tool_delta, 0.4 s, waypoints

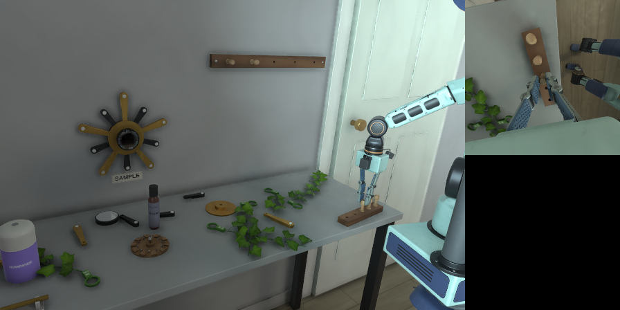R 529 556 1199, 0 100 1, 60 0 -80, 18. Base. Camera 635, 2 32 95, 100 -5 0

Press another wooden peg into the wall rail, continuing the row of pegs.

R488455369530504500482 B500500500
